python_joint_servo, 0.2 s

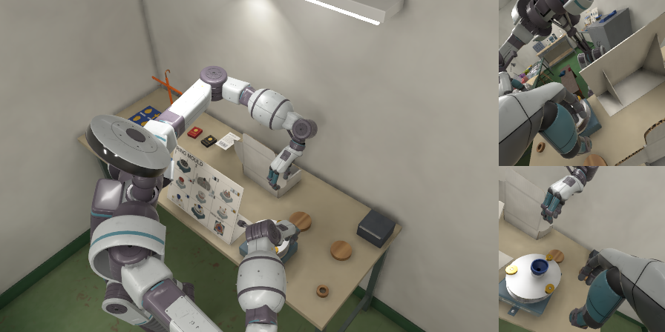R joints 96 52 -85 137 54 -66 50, 512 -39 1057, 1 1 -100, 76 65 1, 64, tips 21 16 153, 34 100 155, 9 101 155. L joints 110 62 -99 104 126 -88 -100, 548 290 1050, 0 0 -100, 75 66 0, 41, tips 21 -27 153, 34 -88 155, 9 -89 154. Torso joints 517. Base. Camera 388 -939 2440, 2 69 -72, 100 -7 -4
right.servo_j([1.671, 0.911, -1.481, 2.394, 0.946, -1.152, 0.867])
right.gripper.move(0.064)
right.move_thumb(0.021, 0.016, 0.153)
right.move_index(0.034, 0.100, 0.155)
right.move_middle(0.009, 0.101, 0.155)
left.servo_j([1.915, 1.080, -1.736, 1.812, 2.200, -1.534, -1.741])
left.gripper.move(0.041)
left.move_thumb(0.021, -0.027, 0.153)
left.move_index(0.034, -0.088, 0.155)
left.move_middle(0.009, -0.089, 0.154)
torso.move(0.517)
base.move(0.000, 0.000, 0.000)

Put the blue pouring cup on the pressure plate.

right.servo_j([1.673, 0.917, -1.480, 2.393, 0.954, -1.152, 0.860])
right.gripper.move(0.065)
right.move_thumb(0.022, 0.015, 0.153)
left.servo_j([1.915, 1.080, -1.736, 1.811, 2.200, -1.535, -1.741])
left.move_thumb(0.022, -0.027, 0.153)
left.move_middle(0.009, -0.089, 0.155)
